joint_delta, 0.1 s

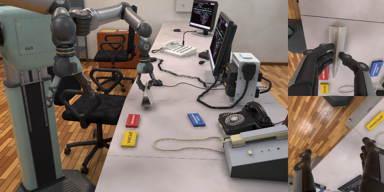R joints 127 16 -119 97 -69 33 77, 533 -77 299, 0 0 -100, 0 100 0, 126, tips 0 -75 145, 23 74 147, 0 74 147, -23 74 147. L joints 70 109 -85 129 -74 -7 -25, 263 514 120, 3 4 -100, 71 71 5, 11, tips 0 15 144, 23 -13 146, 0 -13 147, -23 -14 147. Torso joints 711. Camera 1369 -477 666, -69 61 -38, 66 75 0

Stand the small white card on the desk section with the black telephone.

R499500500500501499500500 L455493512559517495558490t500491497i500506498m500506498r500505498 T501
